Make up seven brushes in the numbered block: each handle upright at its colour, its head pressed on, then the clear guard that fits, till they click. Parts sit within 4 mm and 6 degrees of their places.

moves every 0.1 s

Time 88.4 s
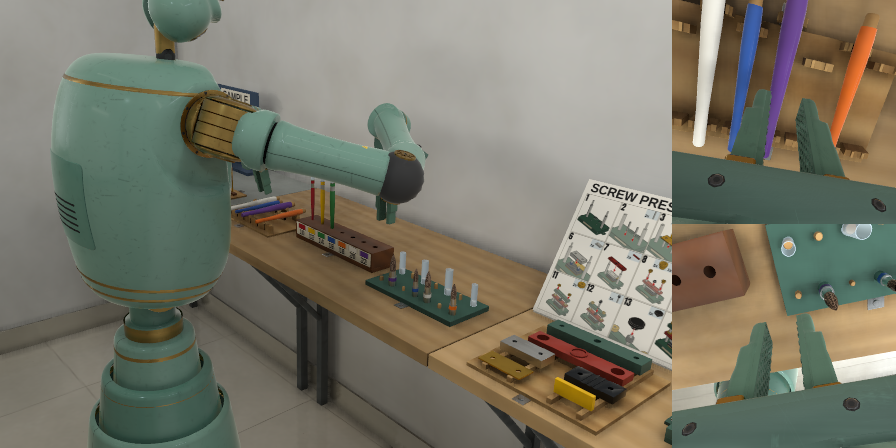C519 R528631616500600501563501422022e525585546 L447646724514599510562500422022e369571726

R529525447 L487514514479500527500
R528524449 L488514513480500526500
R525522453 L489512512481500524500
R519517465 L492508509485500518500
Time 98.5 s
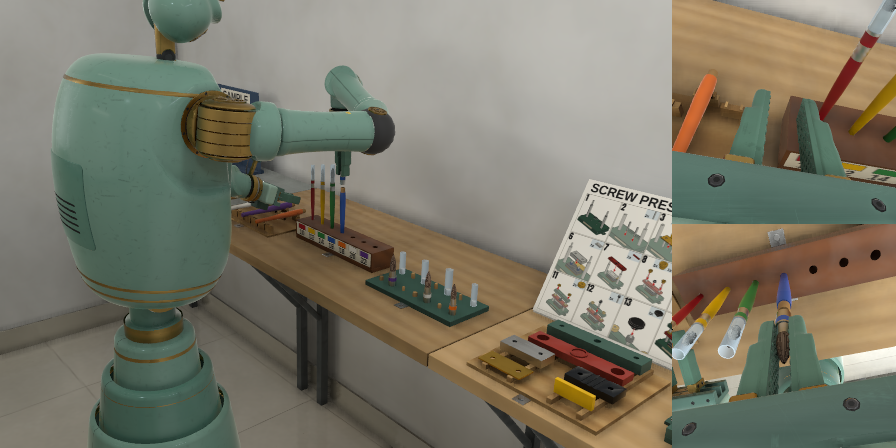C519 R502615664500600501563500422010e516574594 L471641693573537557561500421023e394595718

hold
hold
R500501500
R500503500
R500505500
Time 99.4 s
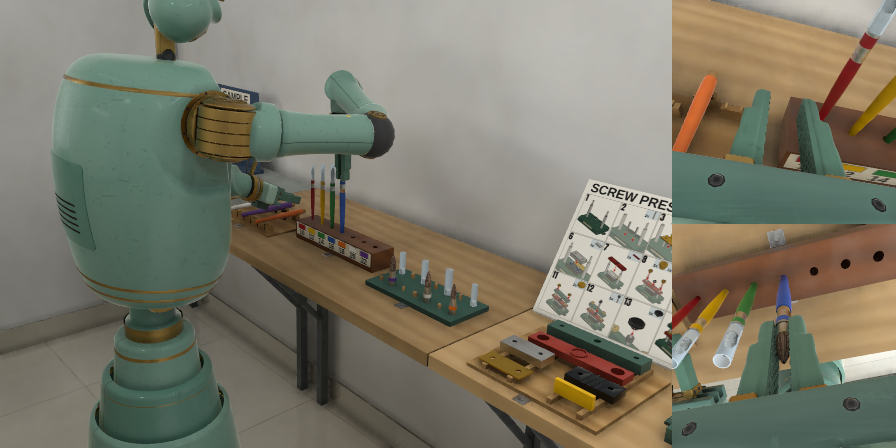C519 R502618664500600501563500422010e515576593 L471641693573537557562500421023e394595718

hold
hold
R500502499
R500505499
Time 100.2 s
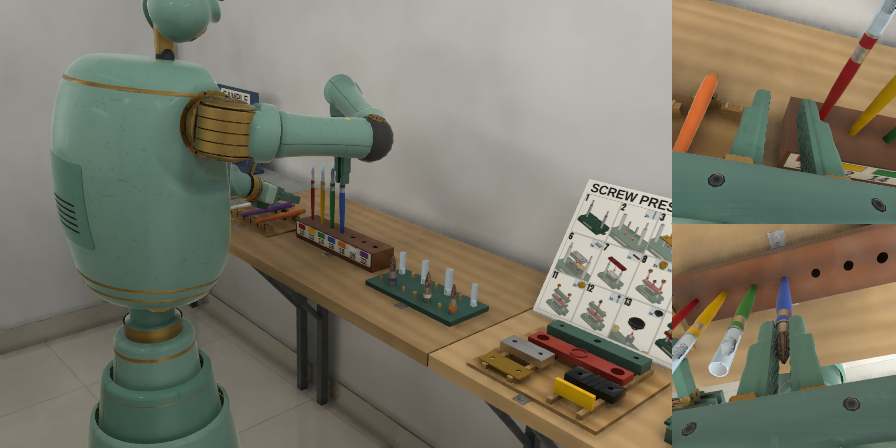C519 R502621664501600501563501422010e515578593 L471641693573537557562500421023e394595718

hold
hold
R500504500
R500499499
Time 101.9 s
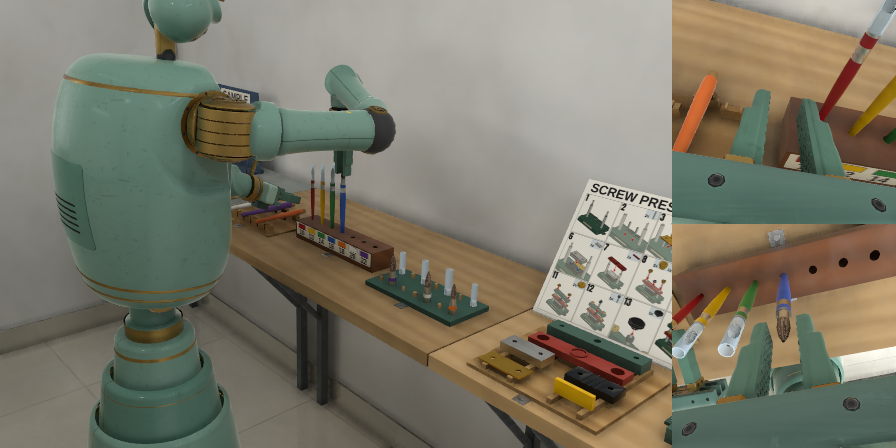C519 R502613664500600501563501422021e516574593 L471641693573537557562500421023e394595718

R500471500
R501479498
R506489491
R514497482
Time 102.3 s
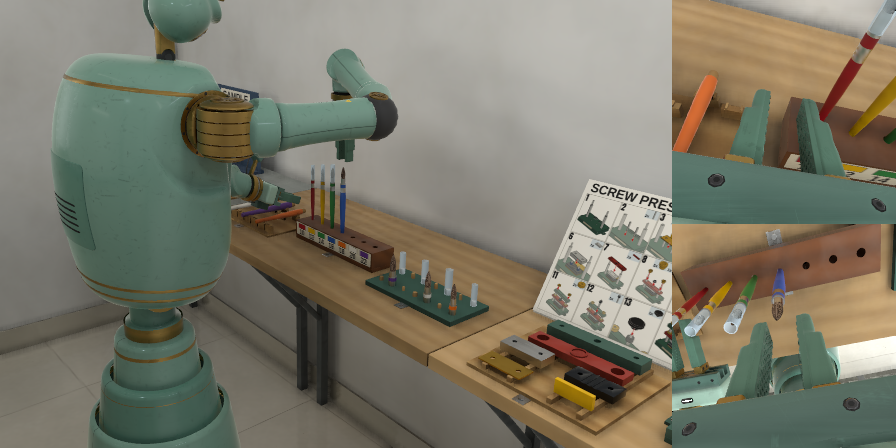C519 R504606662500600501563500422021e517567592 L471641693573537557562500421023e394595718

R524507470
R532515460
R537521455
R538524453
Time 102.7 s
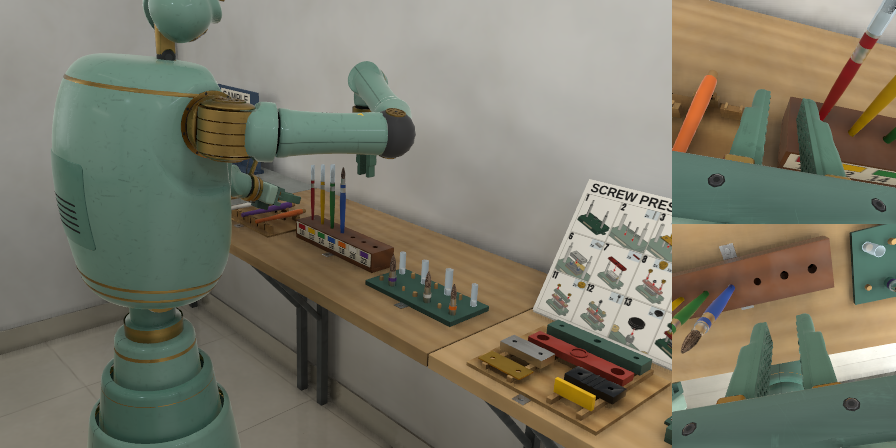C519 R518612645500600501563501422021e524572577 L471641693573537557562500421023e394595718

R537525453e508525453
R537525453e504524454
R538525454
R538525454
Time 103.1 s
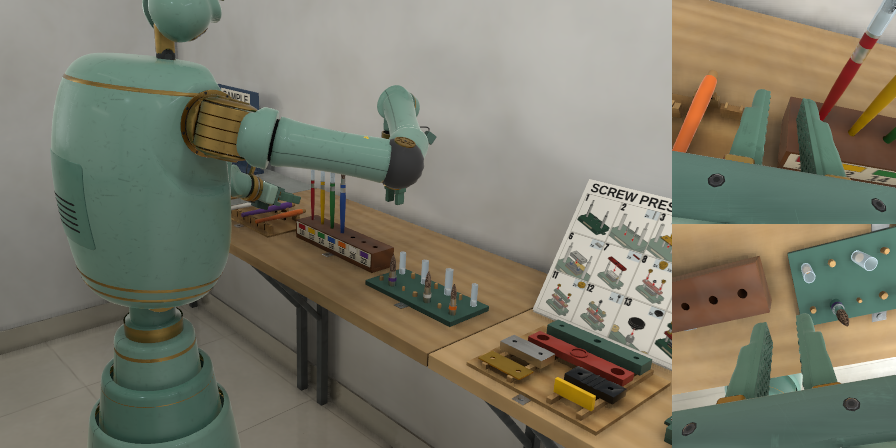C519 R533623626500600501563501422021e526581557 L471641693573537557562500421023e394595718

R537525454
R537525453
R538525453
R538525454
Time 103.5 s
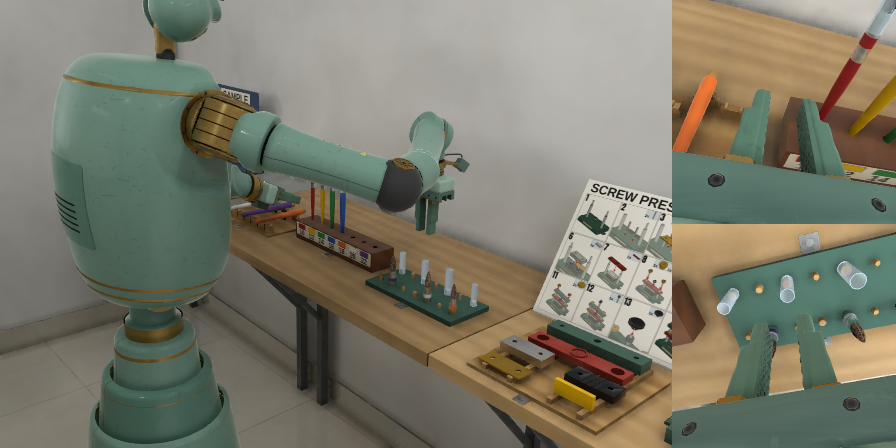C519 R550634606500600501563501422021e524587540 L471641693573537557562500421023e394595718

R538525454
R537525454
R536525455
R533523459
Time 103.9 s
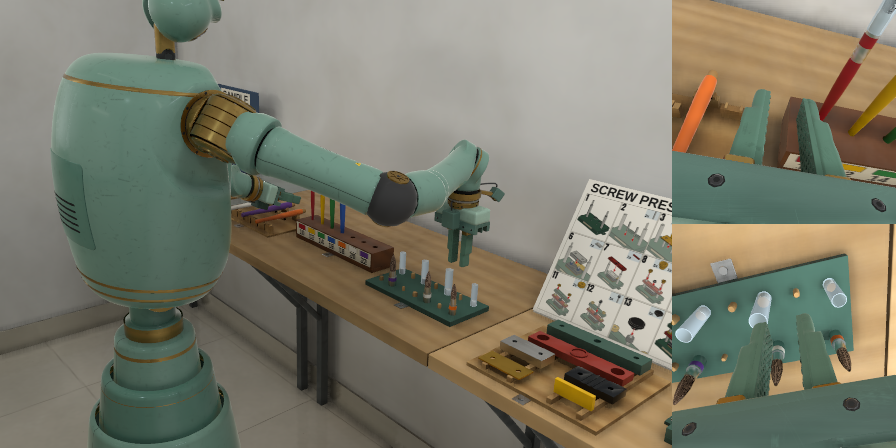C519 R565644587500600501563501422021e520590531 L471641693573537557562500421023e394595718

R525518469
R515511481
R507505491
hold
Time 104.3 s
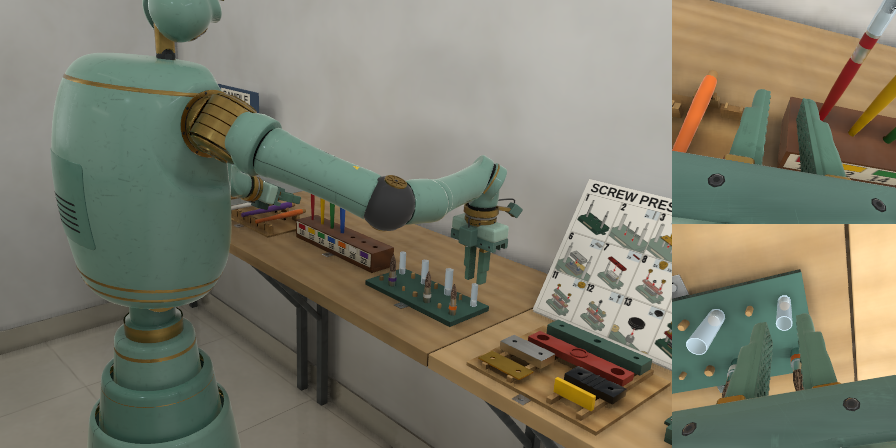C519 R571649580500600501563501422021e519592528 L471641693573537557562500421023e394595718

hold
hold
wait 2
R499499501
hold
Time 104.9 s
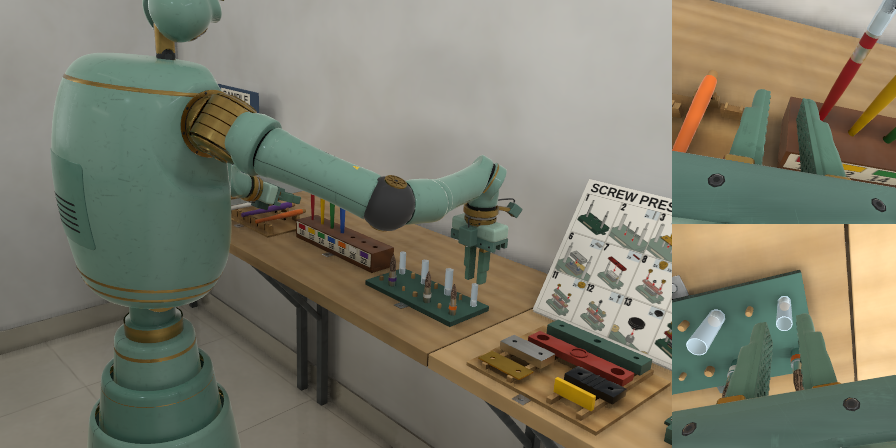C519 R571649580501600501562500422021e519592528 L471641693573537557562500421023e394595718

hold
hold
R500504500
R500510500
R500515500
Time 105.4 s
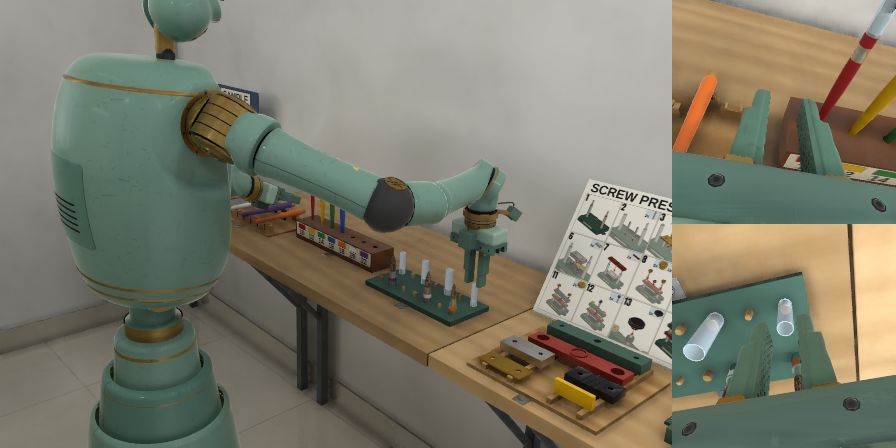C519 R571651580500600501563500422021e519592529 L471641693573537557562500421023e394595718

R500516500
R499512500
R499506500
R500502500
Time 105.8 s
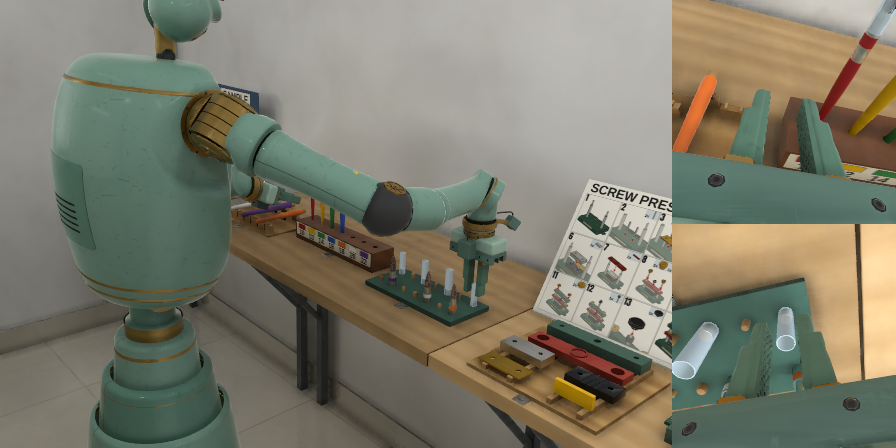C519 R571656580501600501563500422021e518595530 L471641693573537557562500421023e394595718

hold
hold
hold
R499499500500500500479
hold
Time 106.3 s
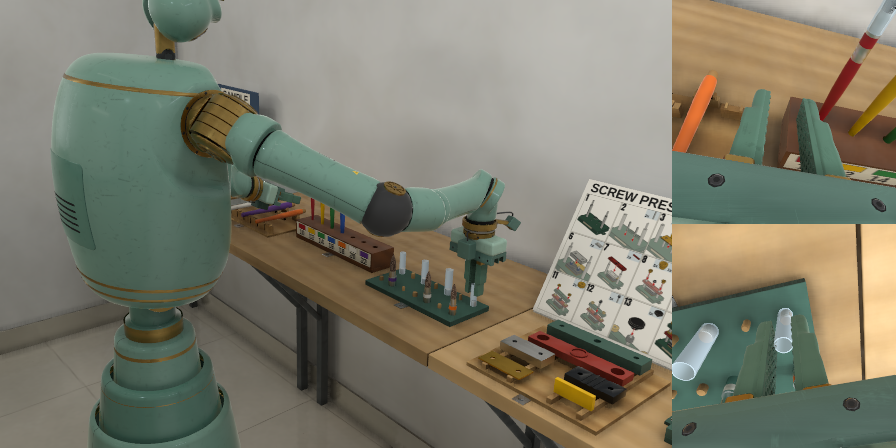C519 R571656580501600501562500422013e518595530 L471641693573537557562500421023e394595718

hold
hold
R499497500
R499492500
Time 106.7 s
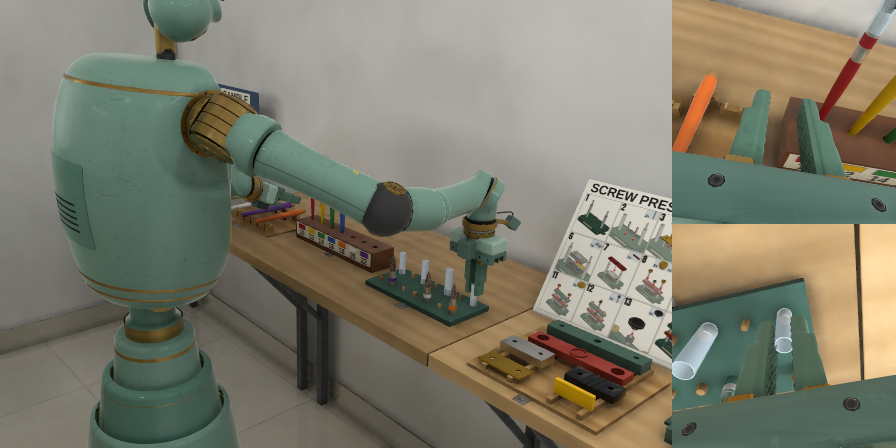C519 R571655580501600501562500422013e518595530 L471641693573537557562500421023e394595718

R499486500
R499482501
R496478504
R492475509
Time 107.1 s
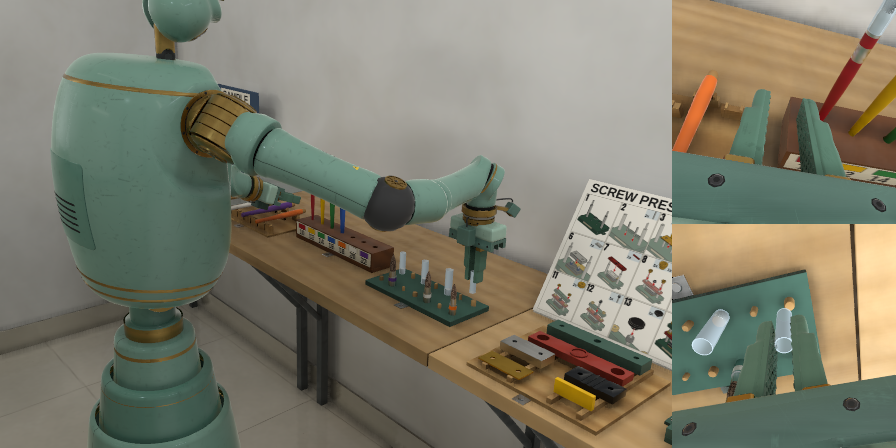C519 R570648582501600501563500422013e519592529 L471641693573537557562500421023e394595718

R485470518
R476466528
R469465537
R464468544
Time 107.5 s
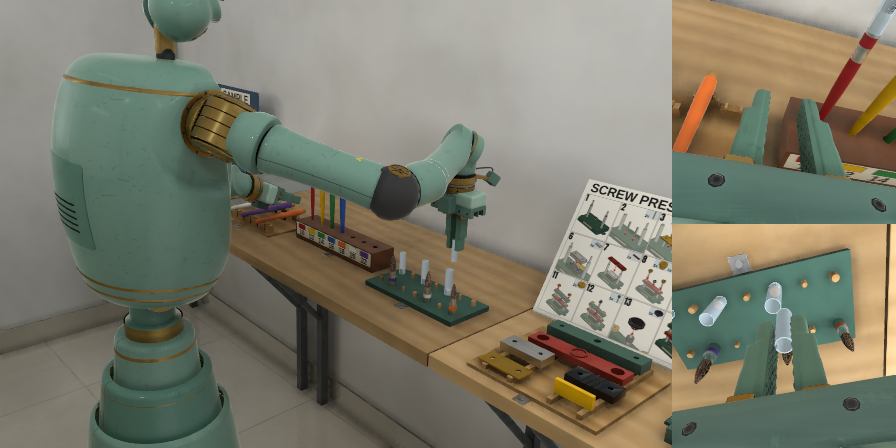C519 R560634594501600501562500422013e521588531 L471641693573537557562500421023e394595718

R461472547
R460473548
R460473548
R460473548
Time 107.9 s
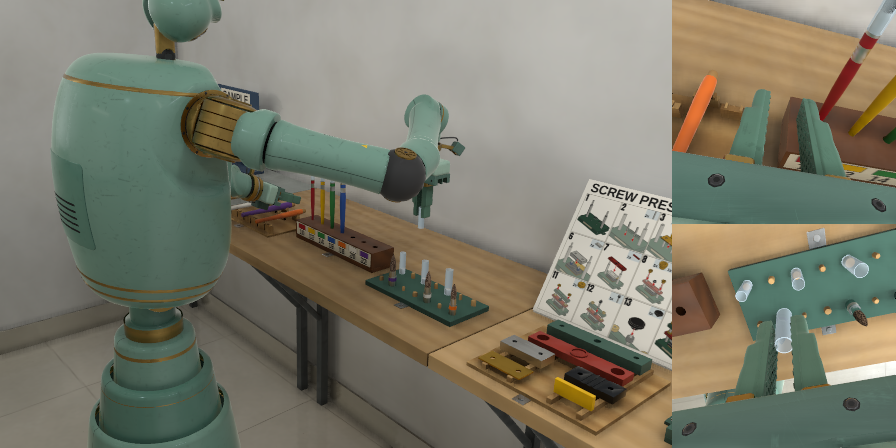C519 R543623614501600501562500422013e525583543 L471641693573537557562500421023e394595718

R460474548
R460474548
R461473548
R461473547
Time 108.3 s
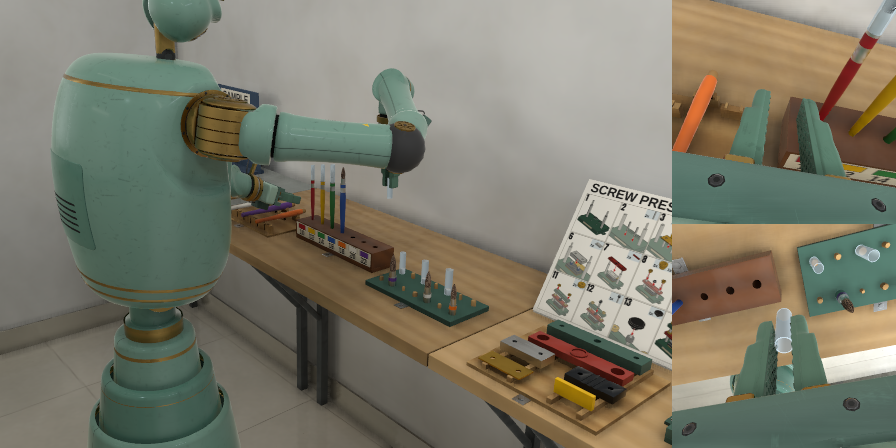C519 R527612634500600500563500422013e527575561 L471641693573537557562500421023e394595718

R460474547
R460474547
R461477547
R463484545
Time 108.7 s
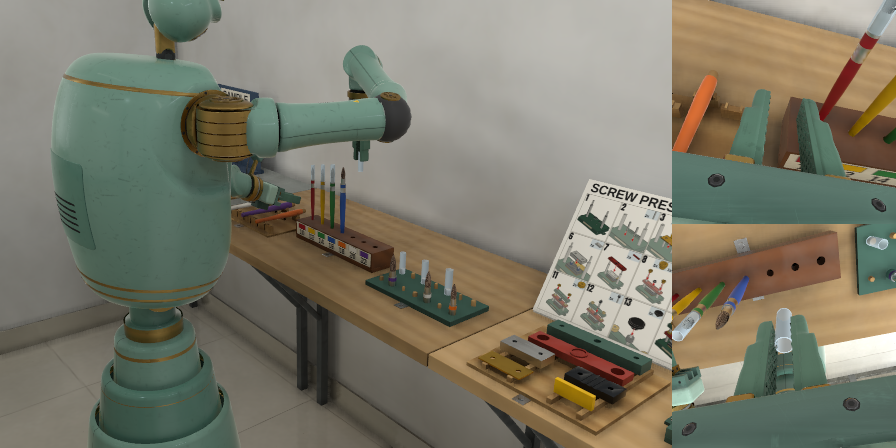C519 R511602654500600500563500422013e522565582 L471641693573537557562500421023e394595718

R468492538
R477499527
R487502516
R495502506
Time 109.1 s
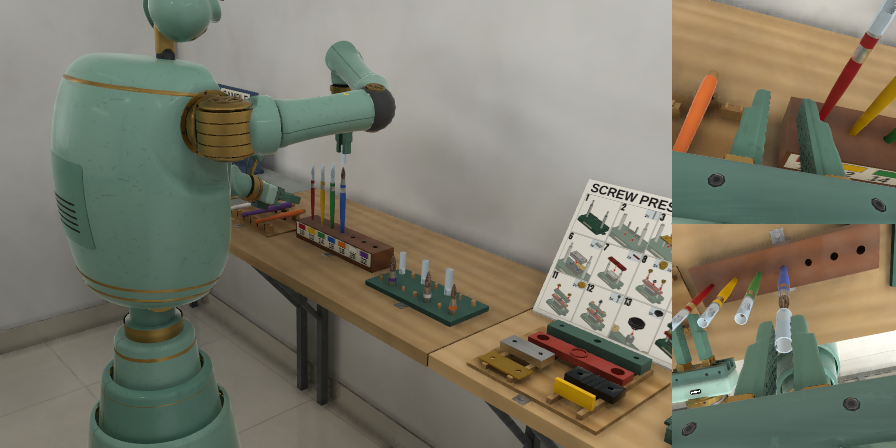C519 R502602664500600500563500422013e515563594 L471641693573537557562500421023e394595718

hold
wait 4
R500500499
hold
R500499499
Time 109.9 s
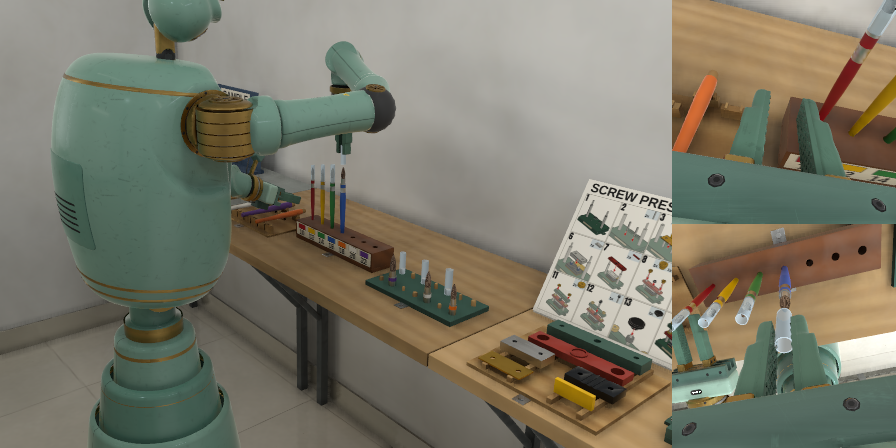C519 R502602664500600501563501422013e515563594 L471641693573537557562500421023e394595718

hold
R500500499
R500503499
R500506500
R500511500
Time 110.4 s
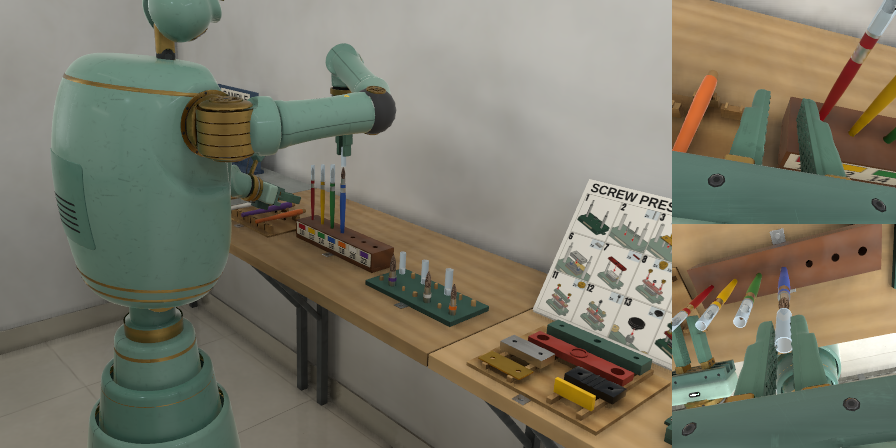C519 R503603664500600501563500422013e516564594 L471641693573537557562500421023e394595718

R500516500e500516500
R500520499
R499520499
R499518499
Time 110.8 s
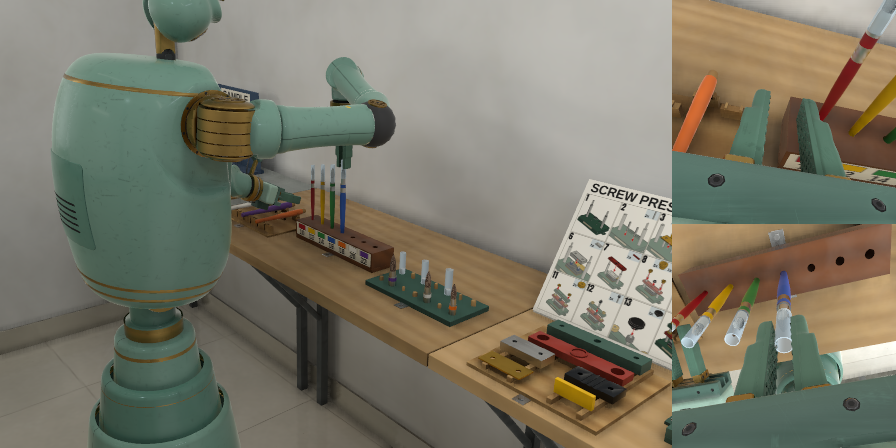C519 R502612664500600501563501422013e516570594 L471641693573537557562500421023e394595718

R499515500
R500512500
R500508499
R500509499
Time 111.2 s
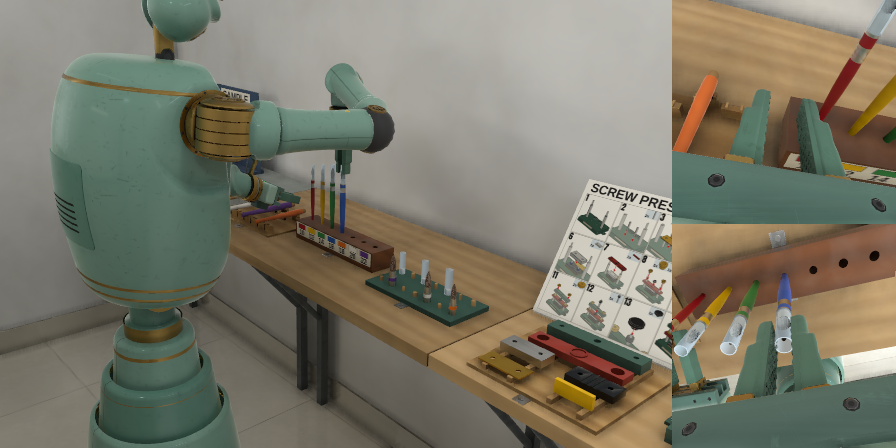C519 R502614664500600501563501422013e516573593 L471641693573537557562500421023e394595718

hold
R500503500
R500499499
R500498499
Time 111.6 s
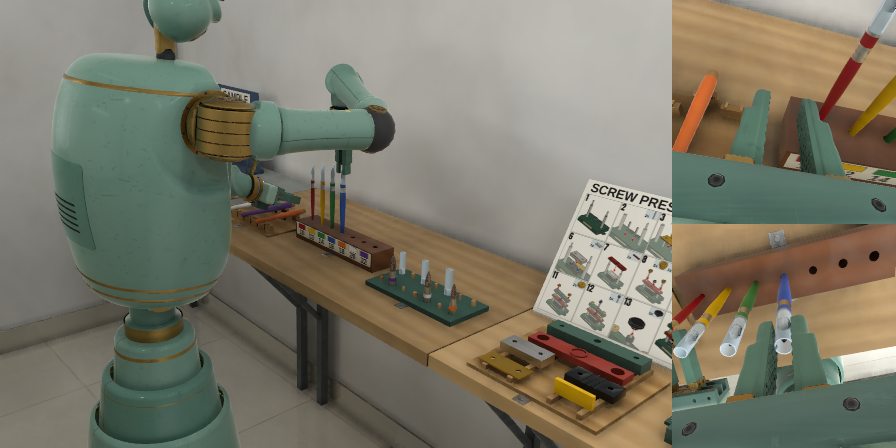C519 R502614664500600501563501422013e516573594 L471641693573537557562500421023e394595718

hold
hold
hold
R500499500499500500510
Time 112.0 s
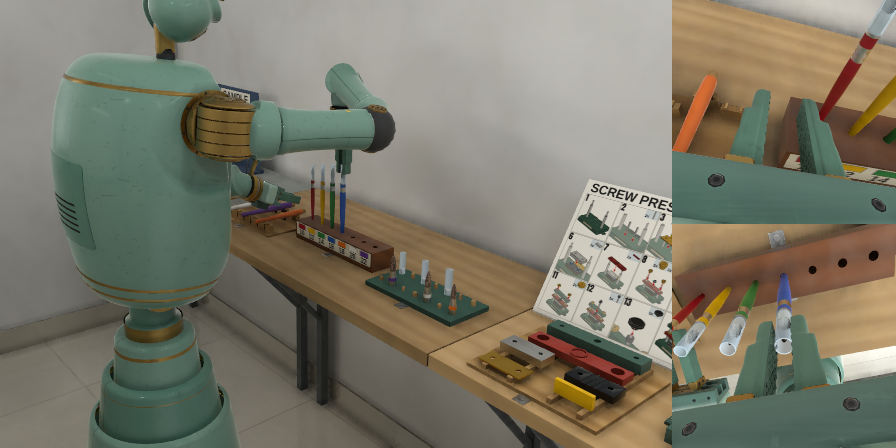C519 R502614664500600501563501422013e516573593 L471641693573537557562500421023e394595718

hold
R499499500500500500500
hold
R500499499
